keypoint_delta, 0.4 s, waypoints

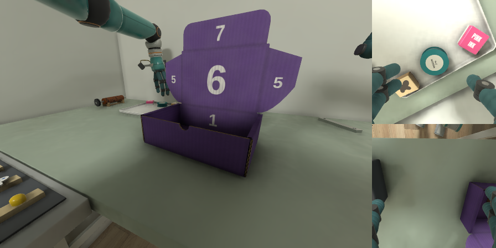R 220 -13 95, -15 98 9, -92 -17 36, 126, tips 0 -75 145, 12 74 147, -12 73 147. L -117 84 687, 9 99 5, -47 0 89, 86, tips 0 52 146, 12 -51 146, -12 -51 146. Base. Head 46 20. Camera 961, 0 34 94, 100 0 0

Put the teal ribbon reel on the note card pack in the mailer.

R500500500t500500500i500500500m500500500 L501511501507501485491501516t500491499i500511500m500511500 B500500500 E499500
